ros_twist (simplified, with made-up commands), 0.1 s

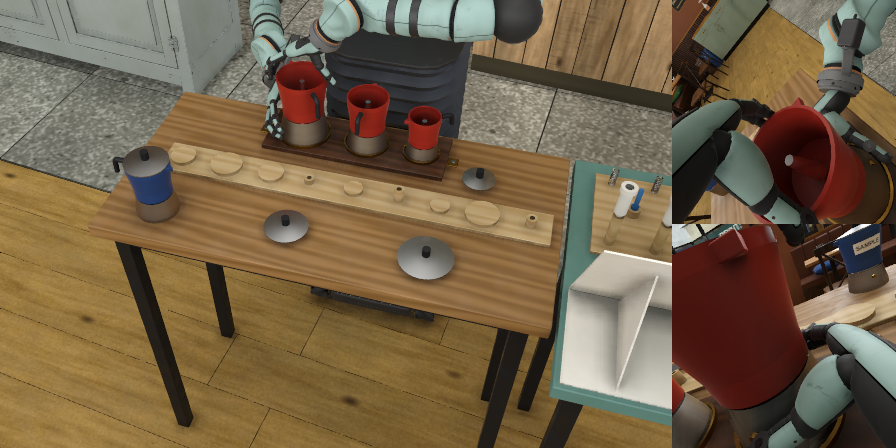R 376 -124 844, 35 87 -34, 93 -38 -1, 81, tips 13 -23 96, 18 101 97, 3 102 98. L 376 -119 942, 0 0 -100, -1 100 0, 81, tips 12 25 95, 18 -103 95, 3 -104 96. Base. Camera 1501 292 1788, -66 -20 -73, -28 96 -1

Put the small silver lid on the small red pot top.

right_twist: {linear: {x: -0.010, y: -0.018, z: 0.013}, angular: {x: 0.00, y: 0.00, z: 0.00}}
right_gripper: {position: 0.081}
right_thumb: {thumb_x: 0.000, thumb_y: 0.000, thumb_z: 0.000}
right_index: {index_x: 0.000, index_y: 0.000, index_z: 0.000}
right_middle: {middle_x: 0.000, middle_y: 0.000, middle_z: 0.000}
left_twist: {linear: {x: 0.001, y: 0.001, z: 0.042}, angular: {x: 0.00, y: 0.00, z: 0.00}}
left_gripper: {position: 0.081}
left_thumb: {thumb_x: 0.000, thumb_y: 0.000, thumb_z: 0.000}
left_index: {index_x: 0.000, index_y: 0.000, index_z: 0.000}
left_middle: {middle_x: 0.000, middle_y: 0.000, middle_z: 0.000}
cmd_vel: {linear: {x: 0.000, y: 0.000}, angular: {z: 0.00}}
